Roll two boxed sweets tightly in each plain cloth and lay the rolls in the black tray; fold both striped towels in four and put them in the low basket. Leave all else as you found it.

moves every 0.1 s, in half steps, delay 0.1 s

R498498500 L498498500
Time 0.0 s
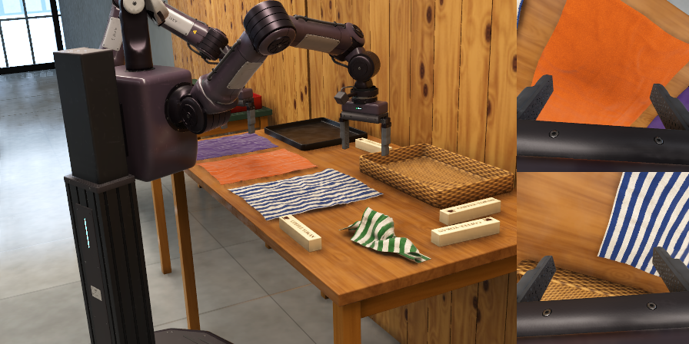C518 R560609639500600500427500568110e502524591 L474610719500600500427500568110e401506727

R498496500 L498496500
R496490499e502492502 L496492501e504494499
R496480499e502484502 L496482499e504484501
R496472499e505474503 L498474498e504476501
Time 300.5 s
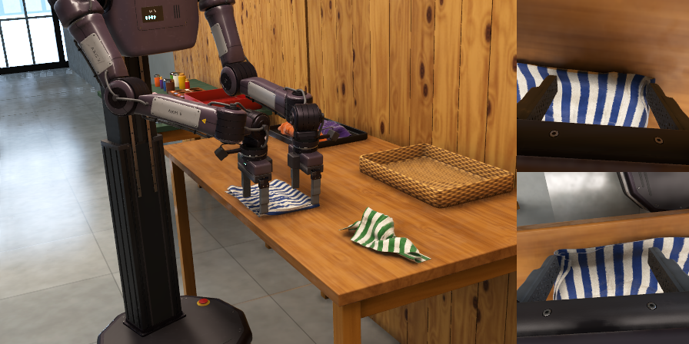C518 R487639633496600509458490590100e411564639 L521639645496599509541510409100e478569716

L498498500
hold
R496502501502500500494 L498498500500500500494
R497502496500500500500 L499498496498500498500
R499500492498500500500 L502498491
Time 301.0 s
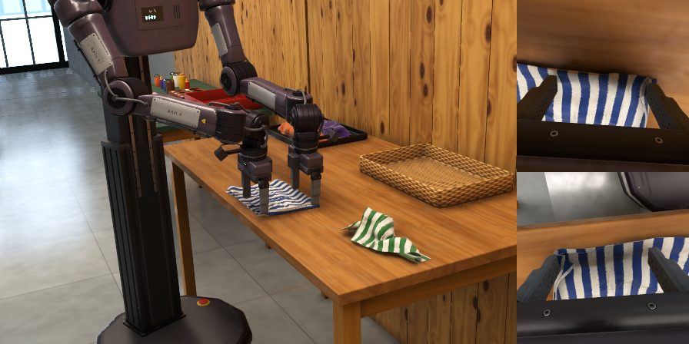C518 R488639633496600509458490590100e411564639 L521640645496599509541510409100e478570716

R500500490498500500500 L504496489498500498500
R502498487496500499494 L506496487495500497494
R504498487 L504498487493500497500
R504496487495500497494 L504498487496500499494
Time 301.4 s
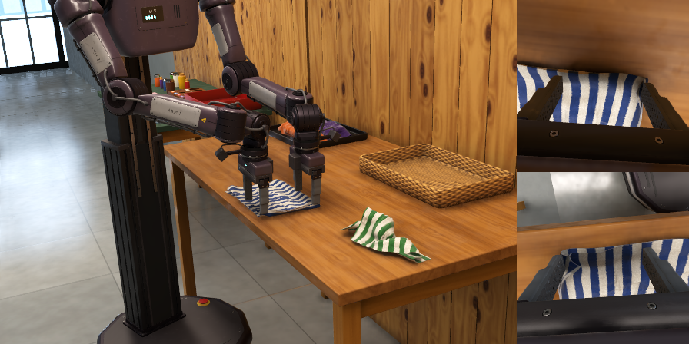C518 R488639630497600506458493591088e411564638 L522639643497600507541508409088e479569715

R504496489495500497500 L505498485496500499500
R504500487495500497494 L505498485493500497494
R506500487495500497500 L505500485495500497500
R504500487496500499494 L505500485495500497494
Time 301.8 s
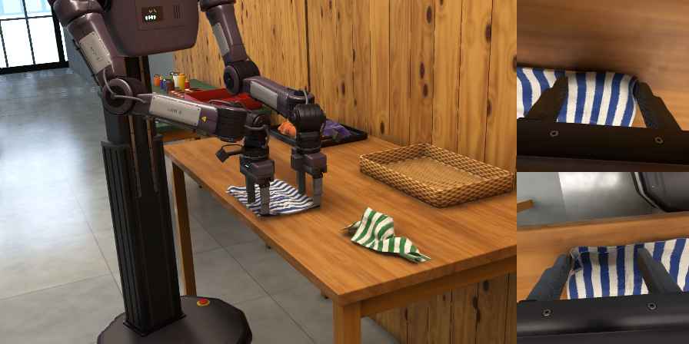C518 R490639627499600503458497591076e410563636 L523639640498600503541503409076e480569714

R502500489496500499500 L504498489
R501500494496500499494 L501500494496500499494
L499498496
R498498500500500498494 L498498500500500500494
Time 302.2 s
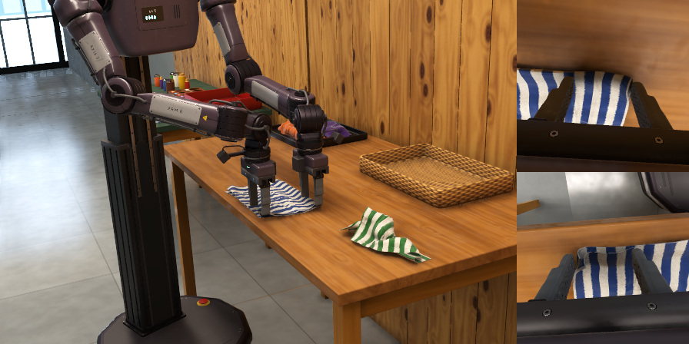C518 R491640625499600500458500591064e410563634 L525640637500600500541500409064e481568714

R498498500
R498498500500500500494 L498498500500500500494
hold
R498498502500500500496 L498498502500500500494
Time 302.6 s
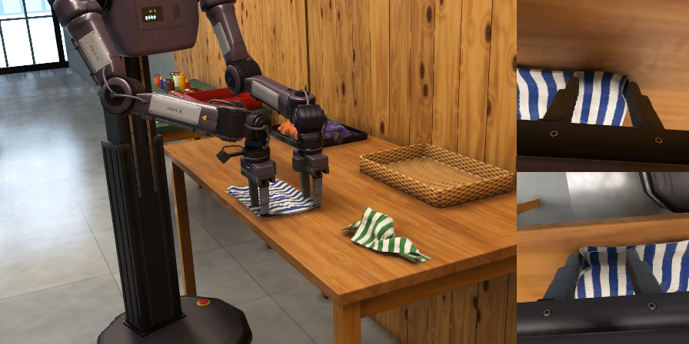C518 R491640625500600500458500591052e410563634 L525640637500600500541500409052e481568713

hold
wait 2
L496498503
hold
hold
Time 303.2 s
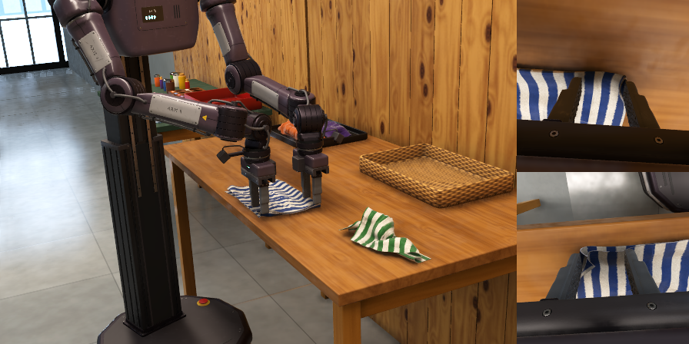C518 R491640625500600500458500591048e410563634 L524640637500600500541500409046e481568714

hold
R498498498500500500494 L500498500500500500494
R499498496 L500498498
R501498494 L501498494
R503500493 L502500491
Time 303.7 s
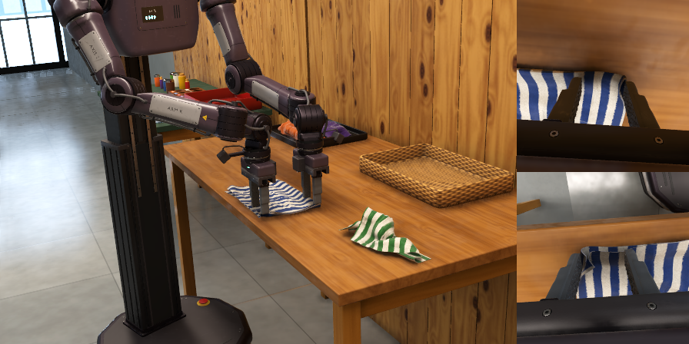C518 R491640624500600500458500591044e410563634 L525640636500600500541500409043e481568713

R502502491500500500494 L502502491500500500494
R502504491 L502504491
R501504492500500500494 L502504491500500498494
R501504494 L501504494
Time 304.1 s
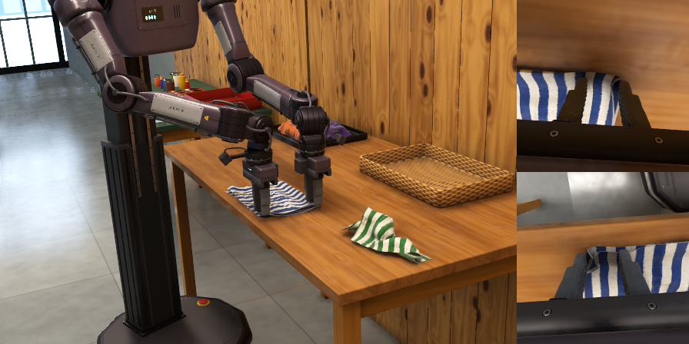C518 R492641622500600500458500591030e412561633 L526641634500600500541500409029e483566711

R501502494500500498494 L501502496500500500494
R501500494 L501500494
R501500492500500500494 L501498494500500500494
R501498494 L499498496
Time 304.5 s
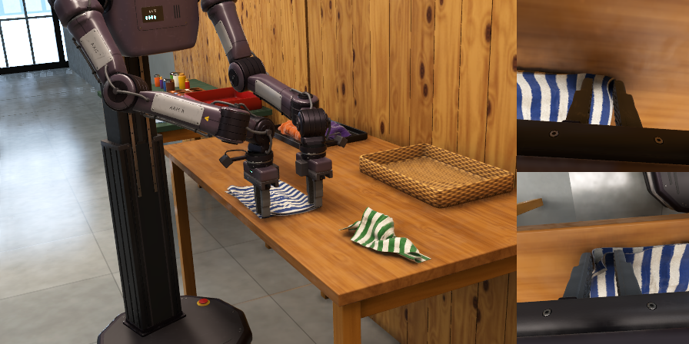C518 R493641621500600500458500591024e413561632 L526641633500600500541500409022e484565709

R501496496500500500494 L501498496498500500494
R500498498
R498498498500500500496 L498498500500500500497
R498498500
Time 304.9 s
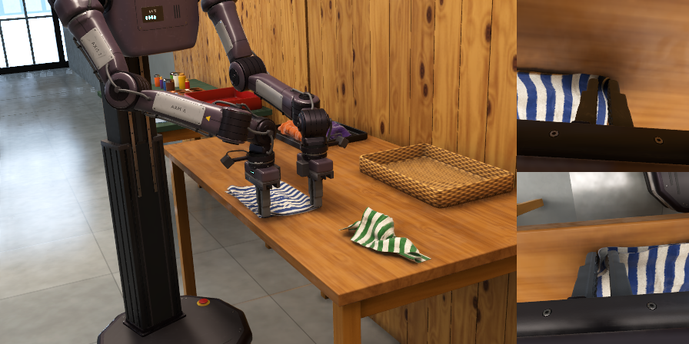C518 R493641619500600500458500591006e414560631 L527642632500600500541500409006e485565708

R498498500500500500497 L498498500500500498497
hold
hold
hold
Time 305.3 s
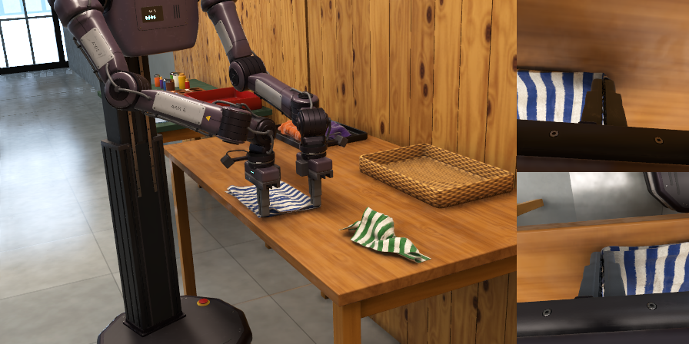C518 R493641619500600500458500591003e414560631 L527641631501600500541499409002e485565708

R497490505498500498500 L497492507
R496480509496500499504 L494482511498500500504
R492474512496500499500 L493474516496500499500
R492470512495500497500 L491472516495500497500
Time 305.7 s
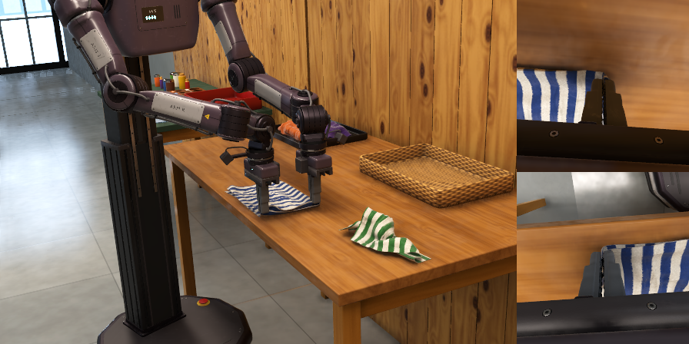C518 R493640620500600499458501591003e413561632 L527639632500600499541499409002e484566710

R494474511495500497500 L492474514495500497500
R496478509 L494478511496500499500
R497488505498500500500 L497486505
hold
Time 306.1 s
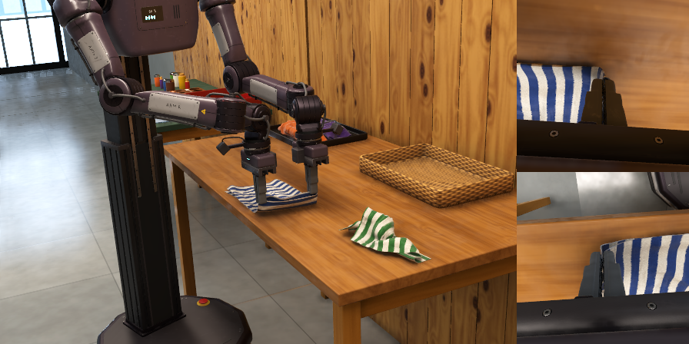C518 R492634622502600496458505591003e410563634 L525634635502600495541494409002e480569715

R498498500
hold
hold
hold
R494482509495500497500 L494484511495500497500
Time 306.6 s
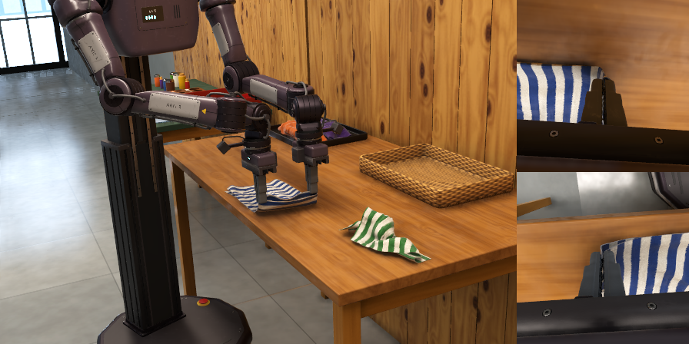C518 R492634622502600495458505591003e410563634 L525634635502600495541495409002e479569715

R489466518491500496500 L490468522491500496500
R485458527489500494500 L485458529489500494500
R483456531487500494500 L483454531487500494500
R483458531487500494500 L484458533487500494500
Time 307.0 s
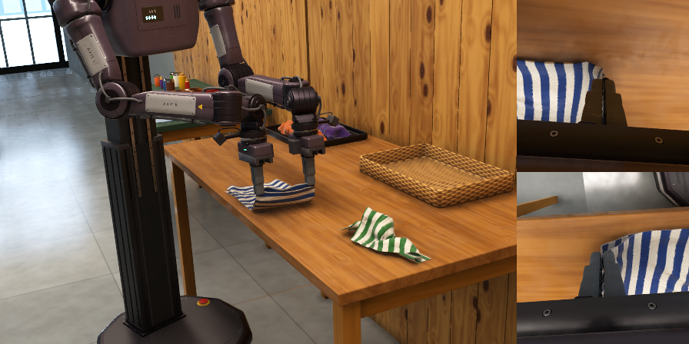C518 R491629625505599491458510590003e405566638 L524629638504599491541490409002e474571721

R485462531487500494500 L484464533487500494500
R484468533487500496500 L484468533489500494500
R482472536489500496500 L484472535489500496500
R481476538489500496500 L483474540489500496500
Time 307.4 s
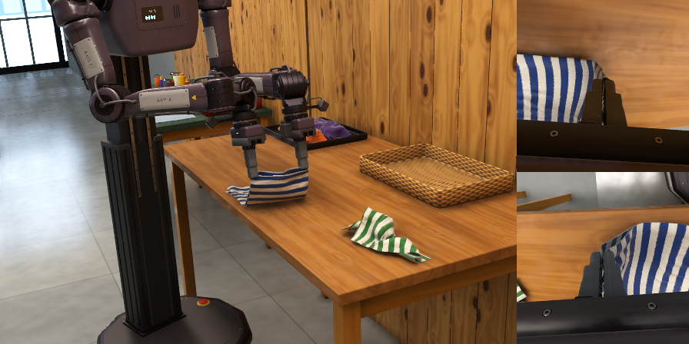C518 R487619633509597480459522588003e400569643 L520619646510597480540477411002e465574730

R479480540489500496500 L479478540489500496500
R481484542489500494500 L479484538489500496500
R481488540489500494500 L481490540489500494500
R481498538489500496500 L481498540489500494500e463492554
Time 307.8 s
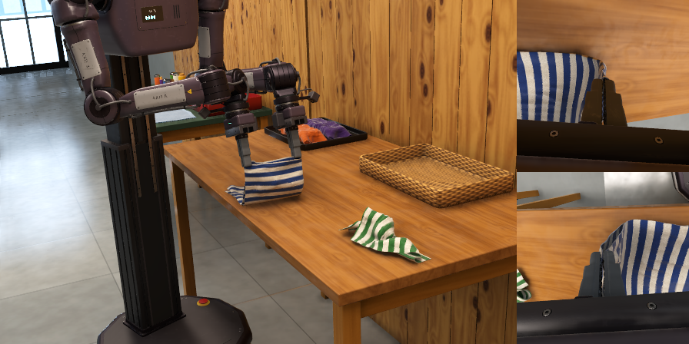C518 R483615642513595471460532586003e395571645 L516615655513595471539469414002e455574739

R483506540489500496500 L481506540489500494500
R482512538487500494500 L481514538487500494500
R481518538487500494500 L482518538487500494500
R481522538489500494500 L482522538487500494500
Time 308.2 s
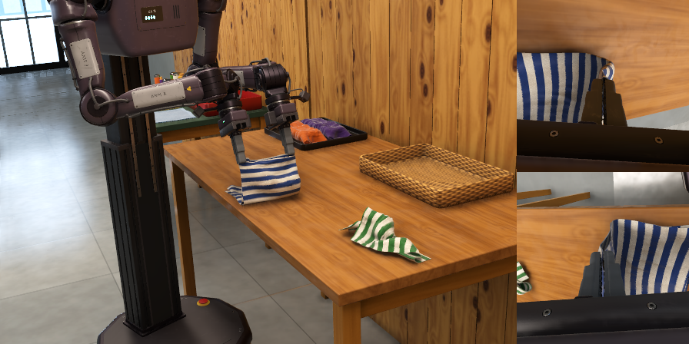C518 R479616650517591463462541583003e393570640 L512616664517591463538459417002e448571753

R482524536489500494500 L482522536487500494500
R484524533489500496500 L482524534489500494500e482472556
R484526533489500496500 L484526533489500496500e480472544
R483528531491500496500 L483528531489500496500e483472540
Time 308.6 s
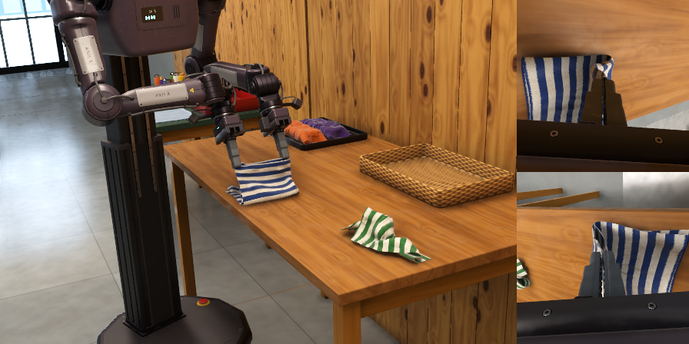C518 R476621658521587454464550578003e396568634 L509621671521587455536450421002e444565768

R485528529491500496500 L485530531491500496500e482474534
R485528527491500496500 L485528527491500496500e483478528
R486526525493500495500 L486526525491500496500
R487524521493500497500 L488524523493500495500
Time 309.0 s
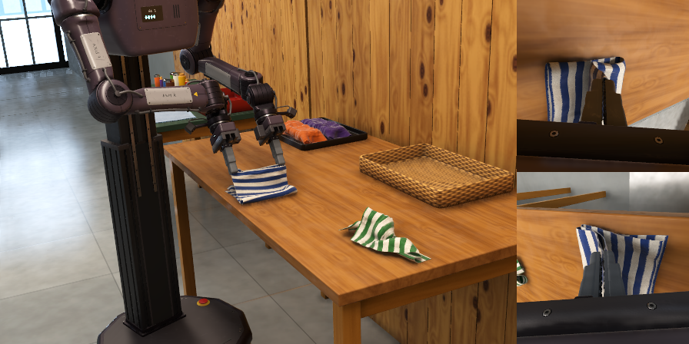C518 R473628665524582448466557574003e402566633 L506628678523582448534443425002e440559775

R489522518493500497500 L489520518493500495500
R491522518493500497500 L491520516493498497500
R491520516495500497500 L491518516493500497500
R490518514495500497500 L490514514
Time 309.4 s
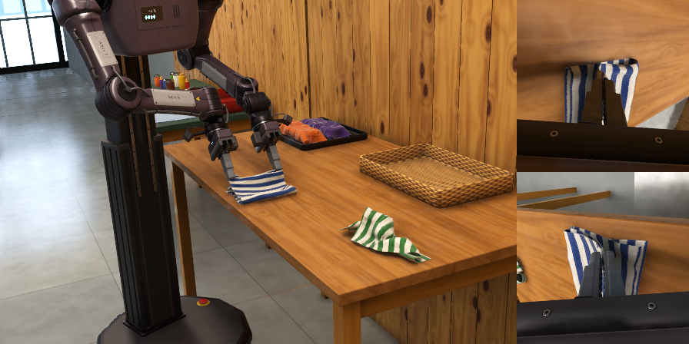C518 R471633669525578443467562571003e407565635 L504633682526579444533438429002e438556779

R492514512 L492512512496500499500
R495508507 L495506507
hold
hold
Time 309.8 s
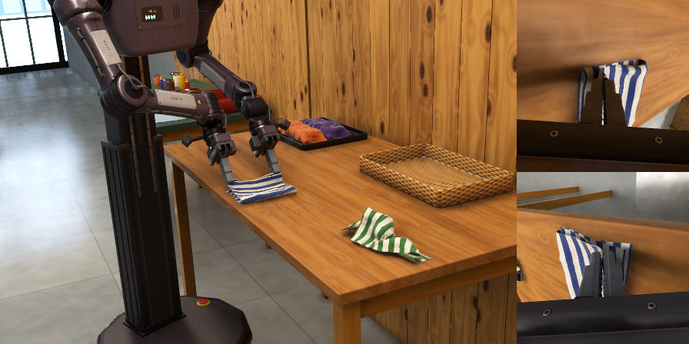C518 R469637671527577442468564570003e409564637 L503636685527576441532436431002e437555780

hold
hold
R498498500498500500500
L497500496
hold
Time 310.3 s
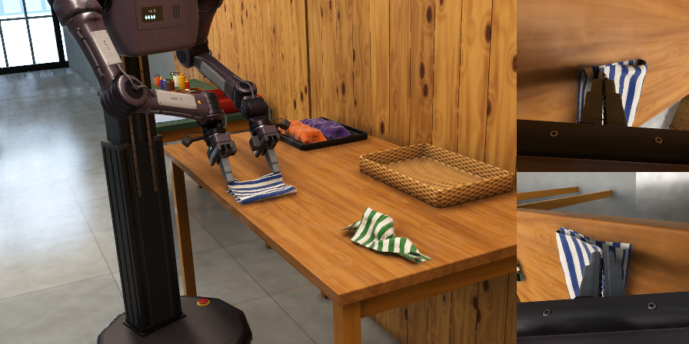C518 R470637671526577442468564570003e409564637 L503636685526577441532436430002e437555780

hold
hold
R496504503498500498500 L497502505498500498500
R495508505495500497500 L495506507495500497500
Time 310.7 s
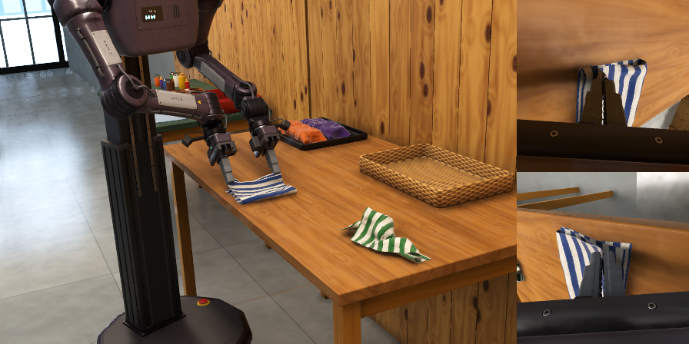C518 R470637671526577441468564570003e410564637 L503636684526577441532436430002e437555780

R495508505495500497500 L495508507495500497500
R495506505498500498510 L495506505498500498510
R496502503498500498505 L496502503498500498506
R498500500500500500507 L496500501498500500508
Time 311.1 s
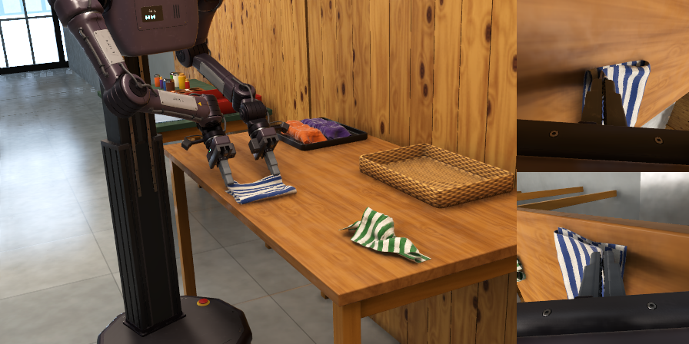C518 R469638672527574439469567568003e411564639 L502638686528575439531433432002e437554780

L498498500500500500500
R496498501
R496498503 L496498501
R496498503
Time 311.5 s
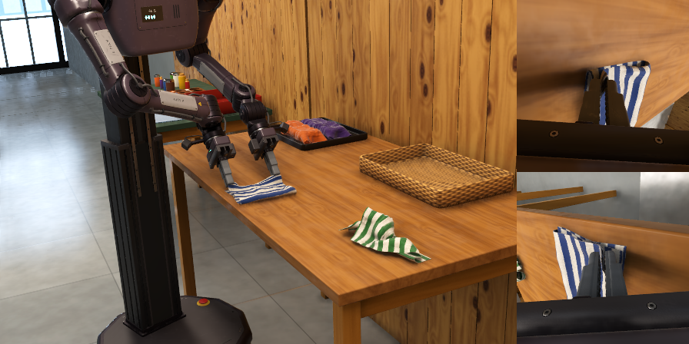C518 R469638672527574439469567568005e411564639 L502638686528574439531433432006e437554780

R495498505 L495498505
R493498507 L493498507
R492498514 L490498514
R489496520 L489496520
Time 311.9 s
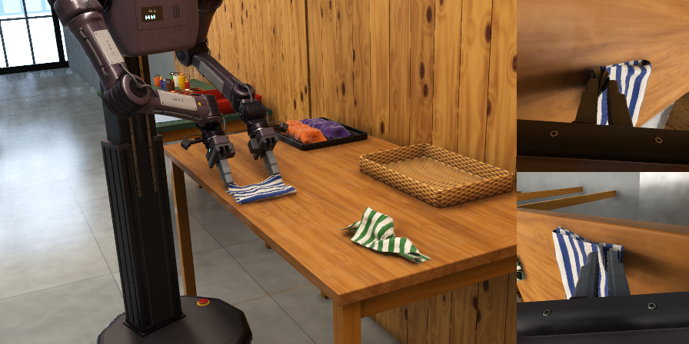C518 R468638673527575439469567568009e411564639 L502638687528574439531433432010e436553781

R488494523 L490494522
R489494518500500500511 L489492518500500500510
R494488509502500502500 L494486509504500501500
R498482500507500503521 L498482500509500502520e496498499
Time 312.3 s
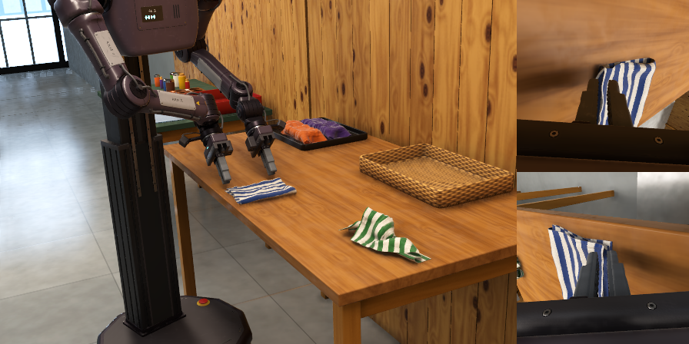C518 R467637677527575439469567568009e410565642 L500637691528574439531433432010e435550784

R499478494513500506500 L501476494513500506500e499504496
R501474492518500507530 L502472491518500507522
R502474489520500509500 L502474491520500509500
R502478489522500508512 L502480489522500510511
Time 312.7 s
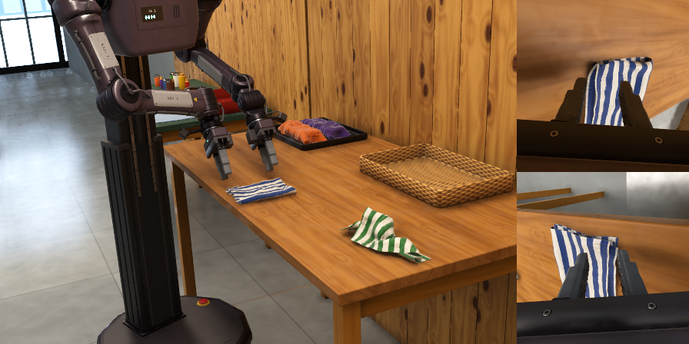C518 R467633677524581446466559573039e405567639 L500632690525581446533441426040e435551783

R505484485524500510500 L503486485522500510500
R509488480525500512512e460516515 L506488479525500512511
R511490472526500511500e462516527 L509492472529500513500
R514490463531500513511 L512494467531500513511
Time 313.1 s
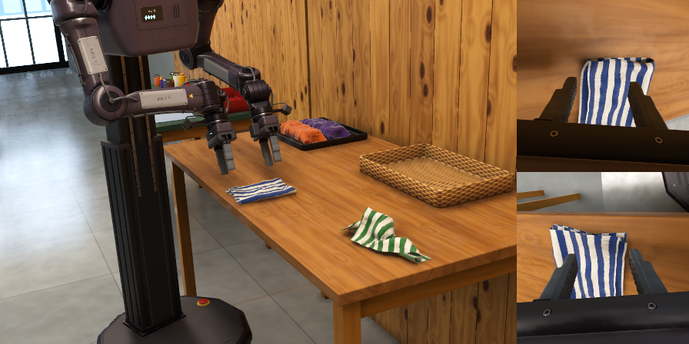C518 R469629674517591462462542583063e396570640 L501628687517591461538458418062e441558778

R517490458531500513500 L514494465531500513500
R517492458529500513511 L514494463531500513512
R515496461526500511500 L514496465529500513500
R512498465522502510500 L511496470525500512500
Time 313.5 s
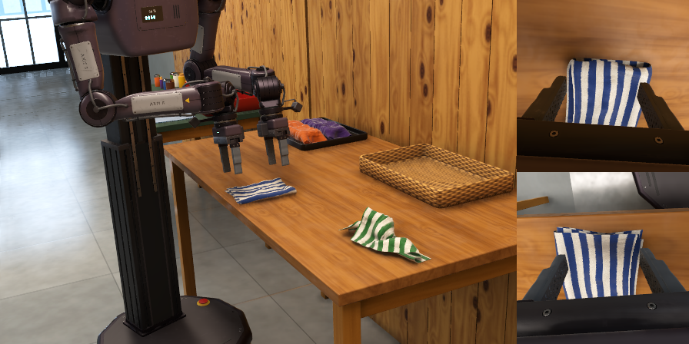C518 R473627665507599484458517589086e390573652 L505628679508598483541482411086e446570756

R505498481513502506500e508498531 L505496483516500507500
R499498496e489502504
Re480504491
Re480504491
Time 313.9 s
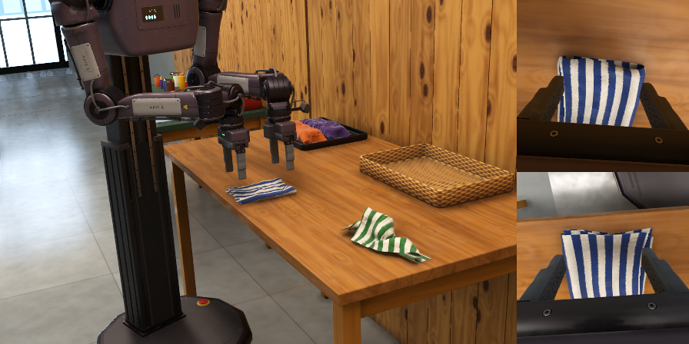C518 R474627661502600496458504591085e391573660 L507627675502600496542495409086e449573744

Re482502491
hold
Re486502492
hold
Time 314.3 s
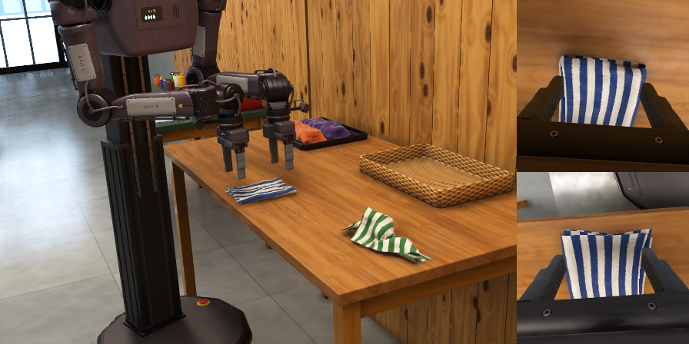C518 R474627661502600495459505591085e387574659 L507627675502600495542495409086e449573744

Re486500490
R501500494502500502505 L499500496504500501504
R505504483509500504500 L505506485511500506500
R510510478513500506510 L510510476518500507510
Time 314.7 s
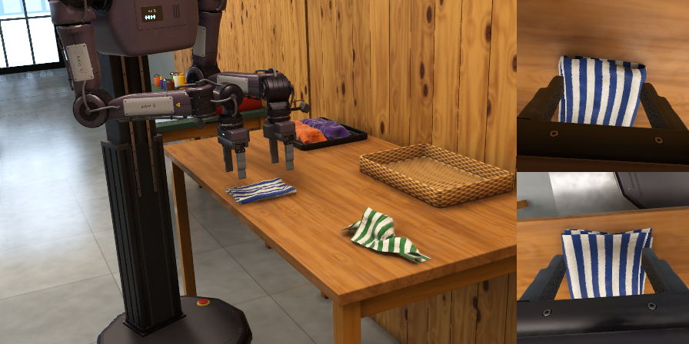C518 R474627660501600496459504591085e385574658 L507627675502600497542496409086e449573743

R510516476513500506500 L509514474518500507500
R506518479511500504505 L509516480518500507513
R505516483511500504500 L505516483514500508500
R502510489 L502510487509500504500
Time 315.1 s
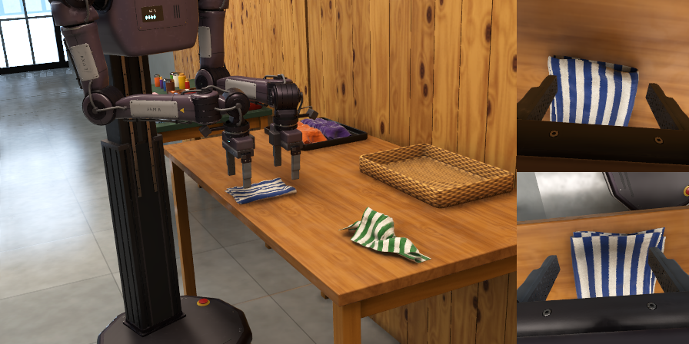C518 R477630655497600505459494591100e390573663 L509630670496600508541509409101e458574733

R499504496502500502500
hold
hold
hold
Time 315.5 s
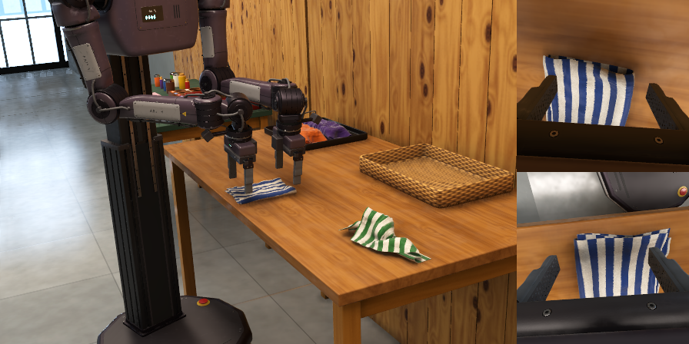C518 R478632653495599509459489590100e392573664 L510632668493599514541516410101e460574730

R496508503 L496508503
R493520507 L496518503
R492524510 L495522505
R491524508 L497520505
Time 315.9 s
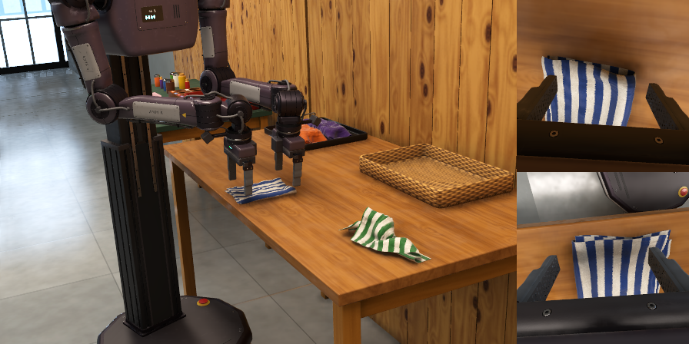C518 R477634654495599509458490590100e392573663 L510633668493599514541515410101e461574731

R495520505 L496518503
R496516503 L496514501
R498512500 L498512500
R498510500 L498510502
